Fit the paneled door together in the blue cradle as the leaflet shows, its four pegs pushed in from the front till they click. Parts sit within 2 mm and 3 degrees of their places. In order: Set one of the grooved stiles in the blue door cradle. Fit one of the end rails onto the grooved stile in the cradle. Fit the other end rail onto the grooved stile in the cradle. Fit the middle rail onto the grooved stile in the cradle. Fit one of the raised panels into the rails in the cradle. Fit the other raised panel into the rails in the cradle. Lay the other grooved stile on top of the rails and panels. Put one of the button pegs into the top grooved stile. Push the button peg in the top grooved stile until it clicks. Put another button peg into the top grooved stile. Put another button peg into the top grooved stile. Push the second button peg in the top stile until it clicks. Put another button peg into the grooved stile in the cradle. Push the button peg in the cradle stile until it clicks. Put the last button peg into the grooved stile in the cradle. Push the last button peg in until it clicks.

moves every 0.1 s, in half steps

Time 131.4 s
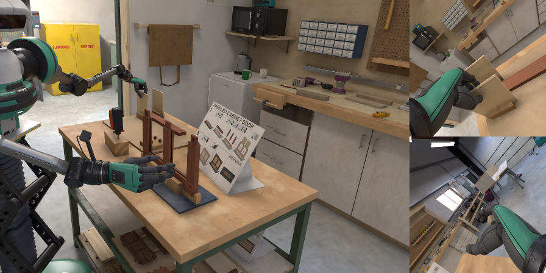C522 R479602450580499560560496420071t515504625i524590625m506589625r490540566l479539560e357565422 L414635747518597514423522440006t514463624i523442625m500442624r490460561l479461555e347601654

Lr500500497l500500498
hold
Lt505462479r500499497l500500498
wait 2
Li490519491m505518490r499499499l500499499
L502496499
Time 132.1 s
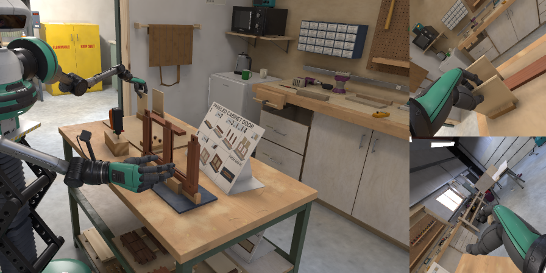C522 R479602450580499560560496420071t515504625i524590625m506589625r490540566l479539560e357565422 L414635747517598514423522440006t515464624i529444625m501443624r490459557l479460552e347601654

Li490521490r499499499l500499499
hold
hold
L499486498t506463480m504520489r500499499l500499500
L499474498
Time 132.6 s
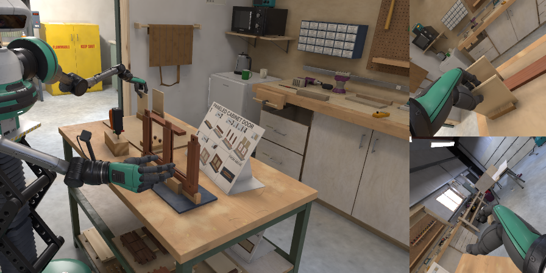C522 R479602450580499560560496420071t515504625i524590625m506589625r490540566l479539560e357565421 L415634747518598514423522440006t514463624i525443625m501442625r490458556l478459551e347601654

L500460500
L500450500m502518490
L504446492
L509446484
L523448467
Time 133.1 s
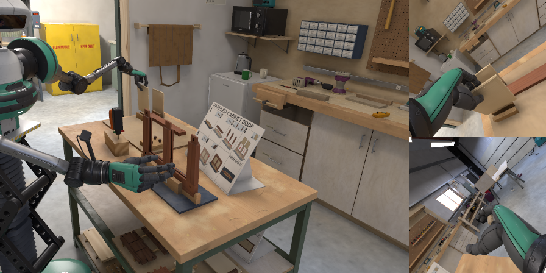C522 R479602450580499560560496420071t515504625i524590625m506589625r490540566l479539560e357565422 L416622746518597514423523440006t514463624i525443625m503443625r490457556l478458551e347599655

L536450450m502519489
L547454433
L554454423498500501500t505463480i495522489m501518490e502512493
L557456418m498515492
L555458414
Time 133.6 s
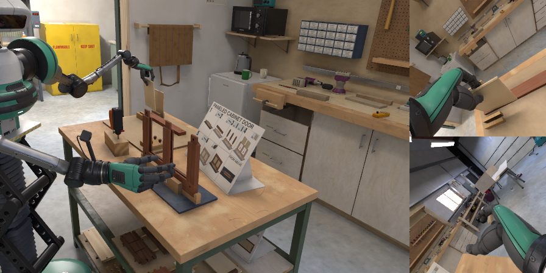C522 R479602450580499560560496420071t515504625i524590625m506589625r490540566l479539560e357565421 L428610728517598514423522440005t513463624i523444625m507442625r490457556l478458551e348603653

L555460412498500501500t507463480i497520491
L552460411m500517491
L550460411m501518490
L550460409498502501500
L549462407499502503500i496521490m502519489
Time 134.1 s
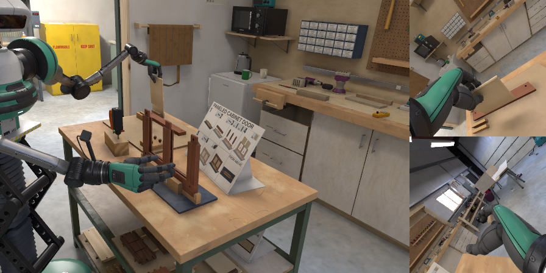C522 R479602450580499560560496420071t515504625i524590625m506589625r490540566l479539560e357565421 L442600704516598513423521440005t514464624i524443625m501443624r490457556l478458551e352603651

L547462408i496521489m504519488
L544462407498500501500
L544462407t505462480m500516491
L544464405498500501500
L541466404
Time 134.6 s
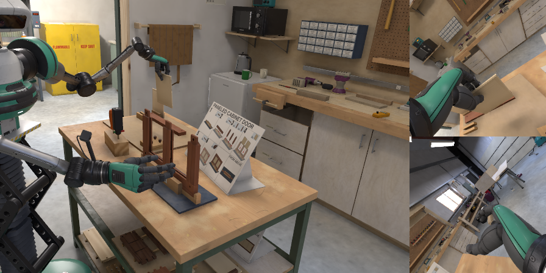C522 R479602450580499560560496420071t515504625i524590625m506589625r490540566l479539560e357565421 L455590679515598512423519440005t515464624i522443625m500444624r490457556l478458551e361599650

L541466404498502501500t505462479i497521490m504518489
L541466402
L539466402498500501500t504462479m503517490
L538466401498500501500i495521489m499513493
L538468401
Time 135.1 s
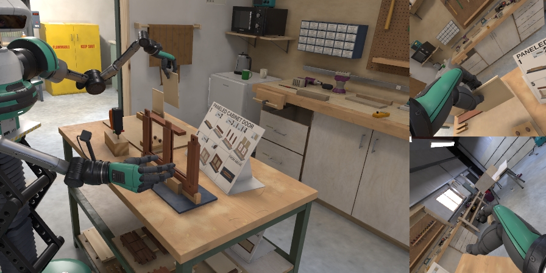C522 R479602450580499560560496420071t515504625i524590625m506589625r490540566l479539560e357565421 L465583655514598511422518440005t515464624i525444625m505443624r490457556l478458551e376594643

L536470399498502501500m500515492
L534470400
L531470399498500501500
L530472397m500518491
L528472396
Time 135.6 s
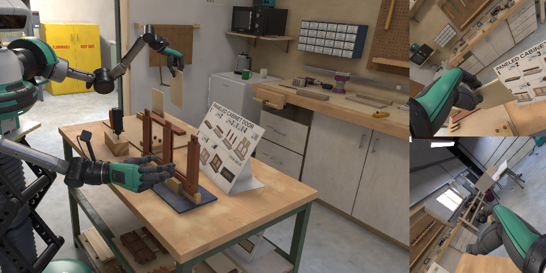C522 R479602450580499560560496420071t515504625i524590625m506589625r490540566l479539560e357565421 L475574626513599510422516440005t513464624i524445624m506441625r490457556l478458551e391588629

L526474396499500503500
L526476396t509463480i495518491m496515493
L526476396t512463480
L522476396t514463480m495517491e529464435
L519478394498502501500
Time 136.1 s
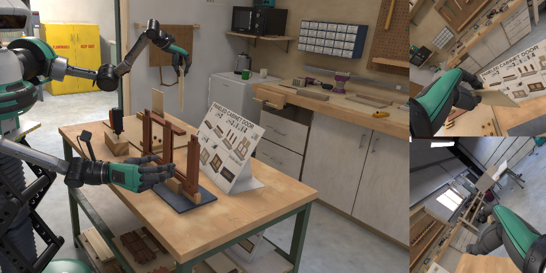C522 R479602450580499560560496420071t515504625i524590625m506589625r490540566l479539560e357565421 L482568597511599509422515440003t509462623i526448623m510440626r490457556l478458551e401580610

L517478395t515463480i494517491m495519490
L517480393
L514482392498500501500
L510484391t516462479i498516492m498519489
L506484392
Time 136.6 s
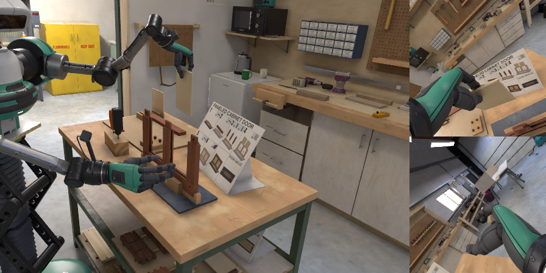C522 R479602450580499560560496420071t515504625i524590625m506589625r490540566l479539560e357565421 L487564568510599508421512440006t512463624i519443625m505443625r490457556l478458551e405569589

L502488394500500500500
L499494397498500501500t503464480i504520492m503513493e488446428
L495502411t491474485i504525490m502505498e486452448
L493508430t488482489i504523491e488466464
L495512455t486481490i500525490e494480475
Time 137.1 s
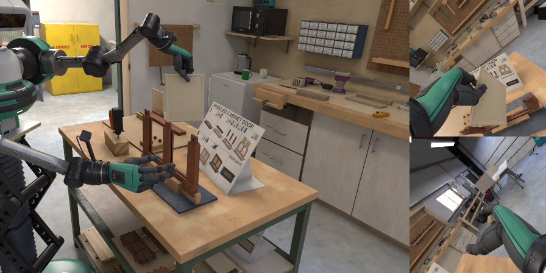C522 R479602450580499560560496420071t515504625i524590625m506589625r490540566l479539560e357565422 L487563545509599507421511440000t536447617i521438626m505458616r490457556l478458551e402556572

L497516478t484479489m500502500e499496490
L499504492e499500498
hold
hold
Li492526488m500501498
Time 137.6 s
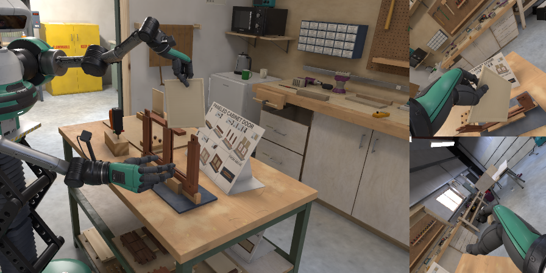C522 R479602450580499560560496420071t515504625i524590625m506589625r490540566l479539560e357565421 L486566540509599507421511440000t539449617i527438627m505458618r490457556l478458551e401556571

hold
hold
L498498501
L496498501
Lt482474486i491525489m501502499
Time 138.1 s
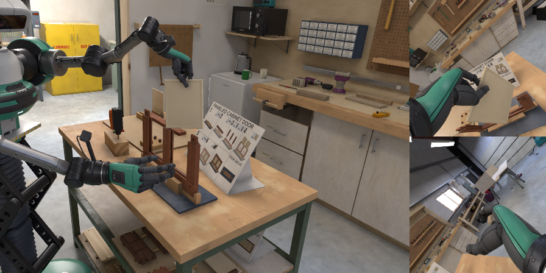C522 R479602450580499560560496420071t515504625i524590625m506589625r490540566l479539560e357565421 L486566540509599507421511440000t540452619i528439626m504458617r490457556l478458551e402557571

hold
L498498501
hold
L498496501t484480490i496520492m500498502
L498492501t483484492i497518493m501496503
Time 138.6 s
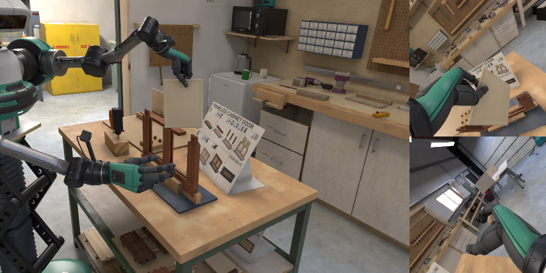C522 R479602450580499560560496420071t515504625i524590625m506589625r490540566l479539560e357565421 L486566540509599507421511440000t537451619i523440626m505459617r490457556l478458551e402557571

L500488500t483487494i498515494m501495503
Re500502500 L500488500t484489495i500513495m501495502e497480499
L497490499t484490497i500512496m500496502e501482504
Lt485491497i500511496e499492503
L498496501t487491497m500501500
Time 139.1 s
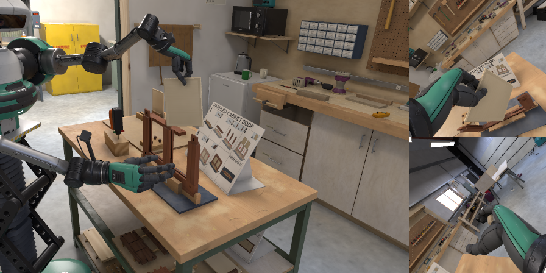C522 R479602450580499560560496420071t515504625i524590625m506589625r490540566l479539560e357565422 L486564540509599507421512440000t531455621i523439627m506450622r490457556l478458551e401554572

Lt491489496i499511497m500503498
Li499510497m500504497
Lt495488495
hold
hold
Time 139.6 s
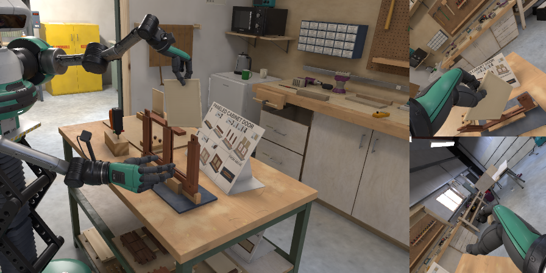C522 R479602450580499560560496420071t515504625i524590625m506589625r490540566l479539560e357565422 L486564540509599507421511440000t528456622i523439626m506449622r490457556l478458551e402554572

L500496500501506502500t495489495
L500496500503514503500
Re500498500 L500498500505518503500i499509497e506502517
L500498500505522503500m499505497
L500498500506524504500
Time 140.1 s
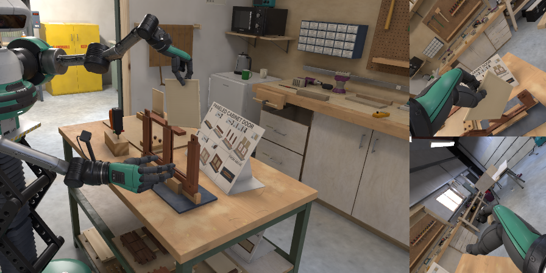C522 R479602450580499560560496420071t515504625i524590625m506589625r490540566l479539560e357565422 L486564540508599509415511449000t528457622i523440626m506449622r490457556l478458551e402555575

L500498500506524504500
L501498497505524503500
L501498497505524503500
L499498498508522504500
L499498498506522504500
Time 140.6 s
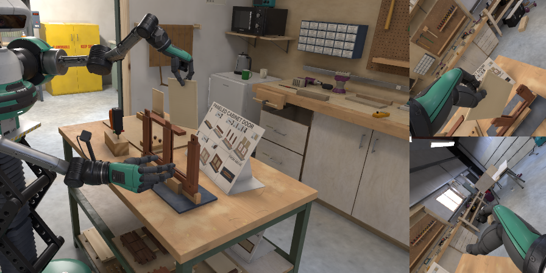C522 R479602450580499560560496420071t515504625i524590625m506589625r490540566l479539560e357565422 L487564540507599513405511471000t528457622i523440626m505450621r490457556l478458551e403557579

L500498500506524504500
L500498500505524503500
L499498498505520503500
L500498500503514503500
L500496500503508501500
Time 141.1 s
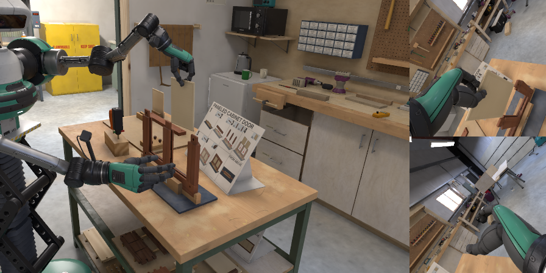C522 R479602450580499560560496420071t515504625i524590625m506589625r490540566l479539560e357565422 L487564540507598517401508490000t528457622i523440626m505450621r490457556l478458551e404558581

Lt496489496i500508498m500505497
hold
hold
L498498501
L498500501501502502500
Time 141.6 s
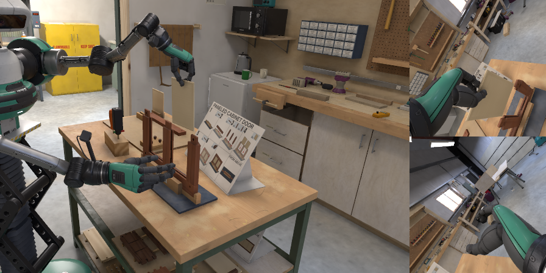C522 R479602450580499560560496420071t515504625i524590625m506589625r490540566l479539560e357565422 L487564540507598517401509492000t528457622i523439627m505451621r490457556l478458551e404558581

L498502501503502503500
L497502499503502503500
L497502499503502501500
L497504499503502501500
L498506501
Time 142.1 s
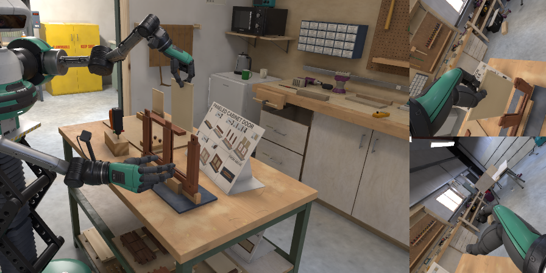C522 R479602450580499560560496420071t515504625i524590625m506589625r490540566l479539560e357565422 L487565539505598520400507494000t528457622i523439627m505451621r490457556l478458551e404558581

L498508501
L500508500
L500508500
L500510500
L500512500
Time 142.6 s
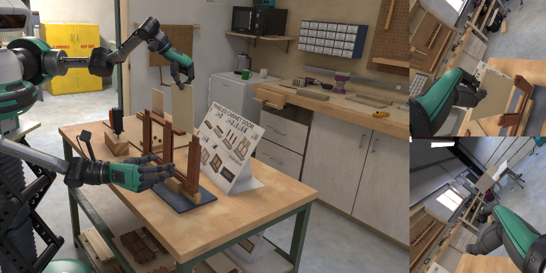C522 R479602450580499560560496420071t515504625i524590625m506589625r490540566l479539560e357565422 L487567540505598520400507494000t528457622i523439627m505451621r490457556l478458551e404559581

L502498499
L501496497
hold
hold
hold
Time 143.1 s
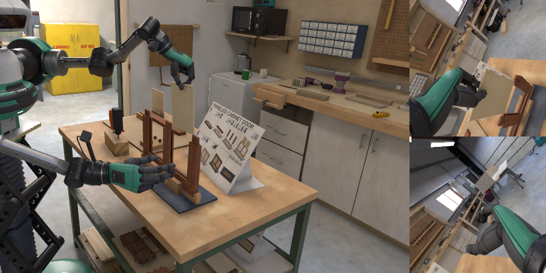C522 R479602450580499560560496420071t515504625i524590625m506589625r490540566l479539560e357565422 L487567539505598520400506494000t528457622i523439627m505451621r490457556l478458551e404559581

hold
L501494502501500502500
L503488501
L500484500
L497484499
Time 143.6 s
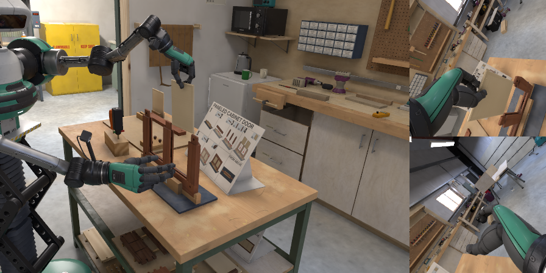C522 R479602450580499560560496420071t515504625i524590625m506589625r490540566l479539560e357565422 L487566540504598520400505494000t528457622i523439627m505451621r490457556l478458551e404557580

L498490501
hold
hold
hold
L499494498505502503500
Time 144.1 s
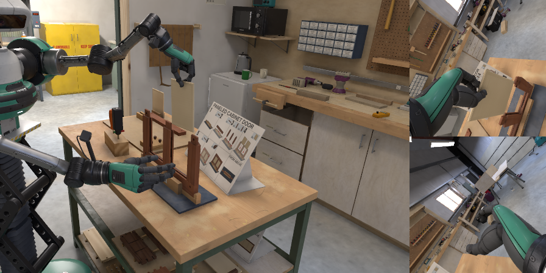C522 R479602450580499560560496420071t515504625i524590625m506589625r490540566l479539560e357565422 L487565540504598520400505494000t528457622i523439627m505451621r490457556l478458551e404557580

L499492498508502504500
L501492496508502504500
L501494497508502504500
L500494500505502503500
hold
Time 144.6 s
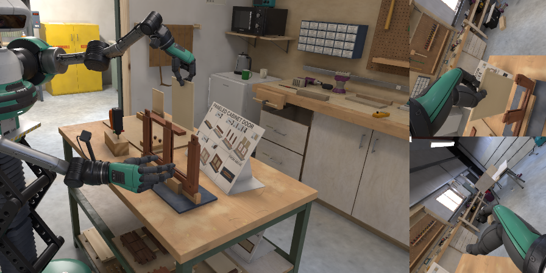C522 R479602450580499560560496420071t515504625i524590625m506589625r490540566l479539560e357565422 L487564539501597526400502496000t528457622i523439627m505451621r490457556l478458551e402552575

Lm500503498
hold
hold
L500500500501500502500e497490499
L500504500501500504500e496486499
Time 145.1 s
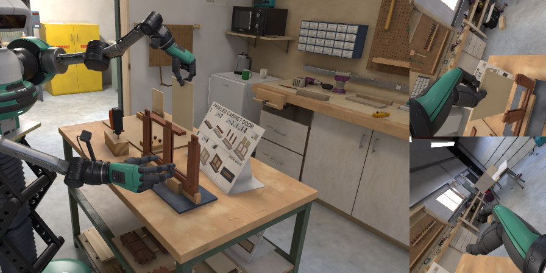C522 R479602450580499560560496420071t515504625i524590625m506589625r490540566l479539560e357565422 L487564540501596527400502496000t528457622i523439627m505451621r490457556l478458551e402552575

L498504501e500492500
L498508501501500502500e501500502
L498508501
L500508500
L500510500
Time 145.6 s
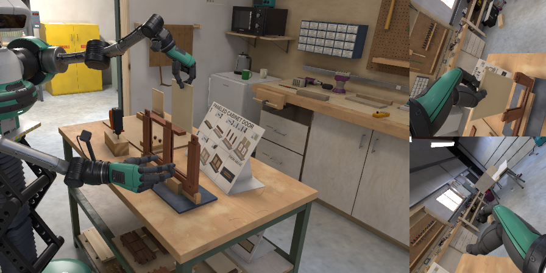C522 R479602450580499560560496420071t515504625i524590625m506589625r490540566l479539560e357565422 L487567540499596527400500496000t528457622i523439627m505451621r490457556l478458551e402552576

L497508499
L498508501
L498510501
L500510500
L500510500
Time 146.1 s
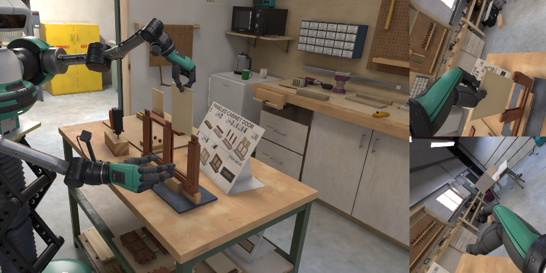C522 R479602450580499560560496420071t515504625i524590625m506589625r490540566l479539560e357565422 L487570539499596527400500496000t528456622i523439627m505451621r490457556l478458551e403554577

L498508501
L498508501
L498508501
L498508501
L498510501
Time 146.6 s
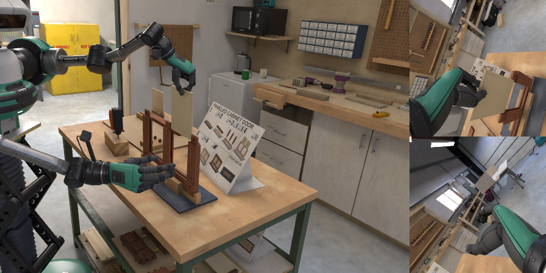C522 R479602450580499560560496420071t515504625i524590625m506589625r490540566l479539560e357565422 L487572540499596527400500496000t528456622i523439627m505451621r490457556l478458551e403556578

L500508500
L500508500
L497506499
hold
hold
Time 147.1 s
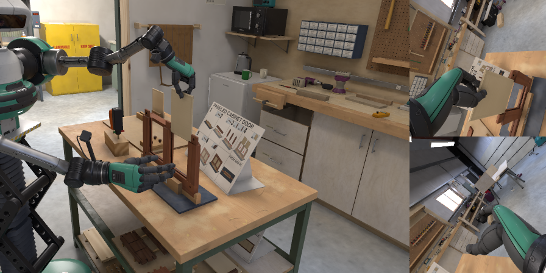C522 R479602450580499560560496420071t515504625i524590625m506589625r490540566l479539560e357565422 L487575539499596527400500496000t528456622i523439627m505451621r490457556l478458551e404558579

hold
L500514500
L500532500
L498550501
L498556501
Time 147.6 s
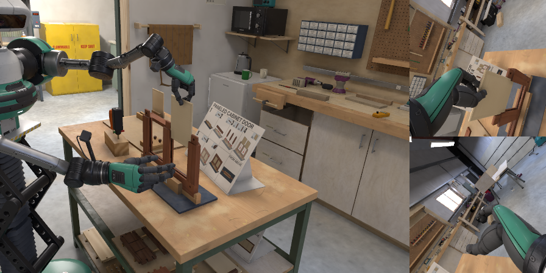C522 R479602450580499560560496420071t515504625i524590625m506589625r490540566l479539560e357565422 L487583539499596527400500496000t528456622i523439627m505451621r490457556l478458551e404562581

L498560501
L498560501
L498562501
L500562500e499528511
L500560500
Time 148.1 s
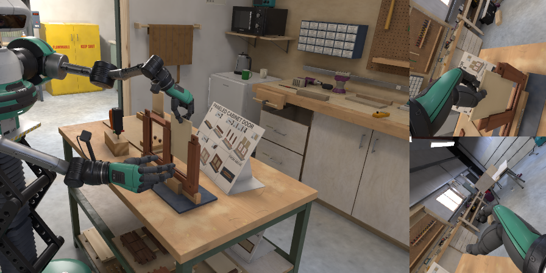C522 R479602450580499560560496420071t515504625i524590625m506589625r490540566l479539560e357565422 L487600539499596527400500496000t528456622i523439627m505451621r490457556l478458551e404572584

L498558501
L498556501
L498548501
L498536501
L500524500
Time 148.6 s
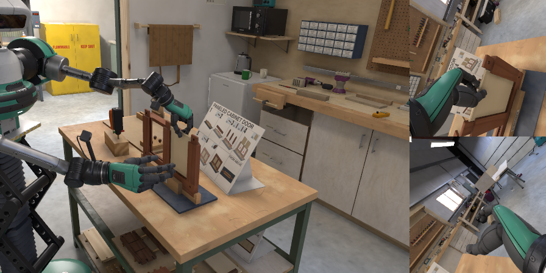C522 R479602450580499560560496420071t515504625i524590625m506589625r490540566l479539560e357565422 L487613540499596527400500496000t528456622i523439627m505451621r490457556l478458551e403579585

L500516500
L497512499
hold
hold
hold
hold
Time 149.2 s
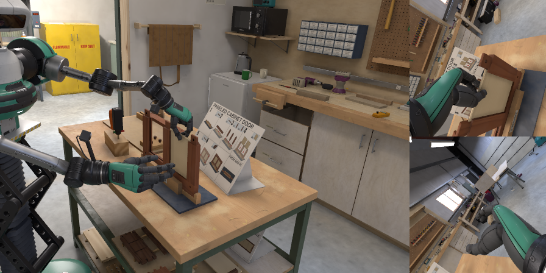C522 R479602450580499560560496420071t515504625i524590625m506589625r490540566l479539560e357565422 L487615539499596527400500496000t528456622i523439627m505451621r490457556l478458551e403580585

hold
L501502502t498494498i500504498m500501499
Lt500499500i500501500m500500501
Lt500501500i500499500m500499500
Lt499502500i500499500m500498500
Lt499503500i500498500m500498500
Lt499503500i500497500m500497500
Lt494512501i499493499m500489502r500500503l501502502
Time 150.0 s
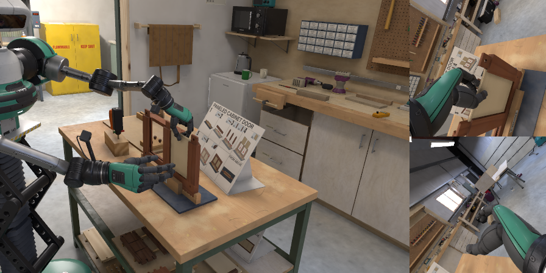C522 R479602450580499560560496420071t515504625i524590625m506589625r490540566l479539560e357565422 L487616540499596527400500496003t529460622i523436627m505448621r490457556l478458551e403581585

Lt490517502i500490498m501482503r500501504l501503503
Lt490515502i500493499r500502507l500502505
Lt493509501m501490502
Lt496504500r500500504l501500503
Lt497502500i500501500r500500502l501500502
